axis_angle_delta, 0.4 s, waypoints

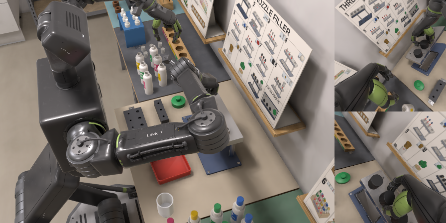R 451 47 217, -1 -1 -100, 92 40 -1, 42, tips 15 19 125, 24 75 126, 6 76 125, -10 40 66, -22 39 60. L 393 302 315, 0 0 -100, -94 35 0, 46, tips 16 -16 124, 24 -77 126, 6 -77 125, -10 -40 66, -21 -39 60. Base. Camera 126 -814 1151, 15 66 -74, 96 -27 -5

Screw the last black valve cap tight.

right position: 0.2 0.2 0.0; rotation: 0.01 0.02 1.00 22.8; gripper: 2.1; thumb: 0.0 0.2 0.0; index: 0.0 -1.0 0.0; middle: 0.0 -0.5 0.1; ring: 0.0 0.0 -0.1; little: 0.0 0.0 0.0
left position: 0.0 0.1 0.0; gripper: 4.6; thumb: 0.0 0.0 0.0; index: 0.0 0.0 0.0; middle: 0.0 0.0 0.0; ring: 0.0 0.0 0.0; little: 0.0 0.0 0.0
base: 0.0 0.1 0.0
